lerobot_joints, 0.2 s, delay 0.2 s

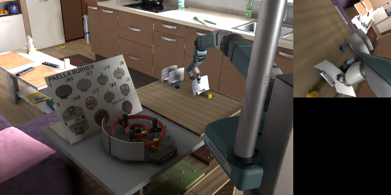R joints 4 73 38 53 -38, 767 -64 74, -26 -35 -90, 80 43 -41, 0, tips 16 40 123, 21 53 125, 5 53 125. Torso joints 653. Base. Camera -613 593 751, 86 -22 -46, -25 -97 1
{"j1.pos": 4.4, "j2.pos": 73.0, "j3.pos": 37.7, "j4.pos": 53.3, "j5.pos": -38.3, "grip.pos": 0, "thumb_x.pos": 15.8, "thumb_y.pos": 39.8, "thumb_z.pos": 123.3, "index_x.pos": 20.8, "index_y.pos": 53.2, "index_z.pos": 124.7, "middle_x.pos": 4.7, "middle_y.pos": 53.0, "middle_z.pos": 124.7, "t1.pos": 653.3, "forward.pos": 0.0, "left.pos": 0.0, "turn_left.pos": 0.0}

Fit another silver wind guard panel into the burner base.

{"j1.pos": 4.3, "j2.pos": 72.9, "j3.pos": 37.6, "j4.pos": 53.5, "j5.pos": -38.2, "grip.pos": 0, "thumb_x.pos": 15.8, "thumb_y.pos": 46.8, "thumb_z.pos": 121.3, "index_x.pos": 20.8, "index_y.pos": 47.2, "index_z.pos": 122.7, "middle_x.pos": 4.7, "middle_y.pos": 49.0, "middle_z.pos": 123.7, "t1.pos": 653.4, "forward.pos": 0.0, "left.pos": 0.0, "turn_left.pos": 0.0}
